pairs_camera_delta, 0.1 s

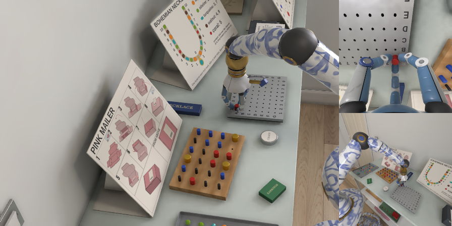R 238 -26 1720, 10 73 68, -69 54 -48, 16, tips 0 -17 146, 14 8 147, -14 7 147. Camera 2017, -10 -73 -67

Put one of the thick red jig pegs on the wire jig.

position x=-1 y=-5 z=-5 grip=+13 thumb thumb_x=+0 thumb_y=-7 thumb_z=+0 index index_x=+6 index_y=+4 index_z=+0 middle middle_x=-6 middle_y=+4 middle_z=+0
